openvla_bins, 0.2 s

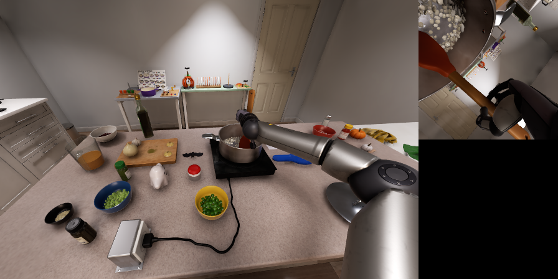R 185 -109 642, 65 -28 71, -75 -38 54, 7, tips 14 25 91, 16 52 91, 5 38 53, -8 37 47. Base. Head -6 35. Camera 1465, 0 -81 -58

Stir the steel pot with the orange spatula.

129 124 134 128 128 128 0 128 128 128 128 128 128 128 128 128 128 128 128 128 128 128 128 128
